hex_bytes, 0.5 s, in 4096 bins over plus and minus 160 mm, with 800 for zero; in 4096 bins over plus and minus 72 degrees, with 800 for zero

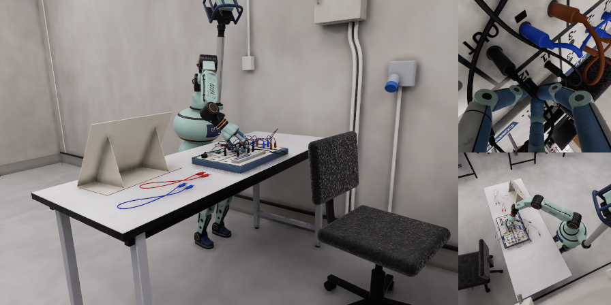R 71 357 1596, 68 73 -4, 72 -68 -9, 9, tips 0 -16 146, 10 7 144, -6 8 143. Base. Camera 1174, -1 23 97, 100 3 0

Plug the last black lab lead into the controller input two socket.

82D7DC7FC800800800FFF800800800800800800800800800800800800
